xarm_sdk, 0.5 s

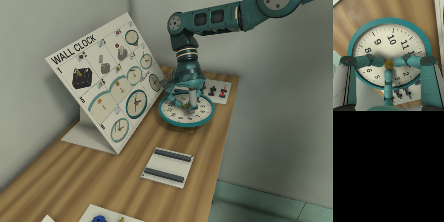R 396 369 909, 0 1 -100, 100 -1 0, 22, tips 0 -19 136, 17 10 136, -16 9 136. Base. Camera -207 576 1354, 79 -19 -58, -24 -97 -2
arm.set_servo_cartesian([395.6, 368.6, 908.9, -179.7, -0.4, 89.7])
arm.set_gripper_position(124)
arm.move_thumb(0.0, -19.1, 136.3)
arm.move_index(17.0, 9.8, 136.4)
arm.move_middle(-16.1, 9.3, 136.4)
base.move(0.0, 0.0, 0.0)

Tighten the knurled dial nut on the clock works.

arm.set_servo_cartesian([395.5, 368.5, 907.9, -179.7, -0.3, 79.5])
arm.set_gripper_position(72)
arm.move_thumb(0.0, -14.1, 136.3)
arm.move_index(13.0, 7.8, 136.4)
arm.move_middle(-12.1, 7.3, 136.4)
base.move(-0.2, 0.0, 0.0)
